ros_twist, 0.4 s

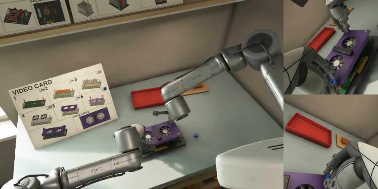R 605 -84 904, -1 -1 -100, 90 -44 0, 7, tips 17 39 133, 26 61 135, 7 63 135, -11 46 60. L 523 98 904, -2 0 -100, -89 46 1, 6, tips 17 -40 133, 26 -64 135, 6 -62 134, -11 -47 60. Base. Camera 33 223 1734, 67 -19 -72, -31 -95 -3

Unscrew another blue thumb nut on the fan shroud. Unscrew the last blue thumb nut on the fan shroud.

right_twist: {linear: {x: -0.001, y: -0.006, z: 0.000}, angular: {x: 0.02, y: 0.00, z: 1.94}}
right_gripper: {position: 0.000}
right_thumb: {thumb_x: -0.002, thumb_y: -0.054, thumb_z: 0.021}
right_index: {index_x: 0.006, index_y: 0.025, index_z: 0.009}
right_middle: {middle_x: 0.002, middle_y: 0.023, middle_z: 0.010}
right_ring: {ring_x: 0.000, ring_y: 0.000, ring_z: 0.000}
left_twist: {linear: {x: 0.000, y: -0.008, z: 0.000}, angular: {x: 0.01, y: 0.01, z: 1.95}}
left_gripper: {position: 0.000}
left_thumb: {thumb_x: -0.003, thumb_y: 0.051, thumb_z: 0.023}
left_index: {index_x: 0.004, index_y: -0.028, index_z: 0.011}
left_middle: {middle_x: 0.001, middle_y: -0.026, middle_z: 0.012}
left_ring: {ring_x: 0.000, ring_y: 0.000, ring_z: 0.000}
cmd_vel: {linear: {x: 0.000, y: 0.000}, angular: {z: 0.003}}
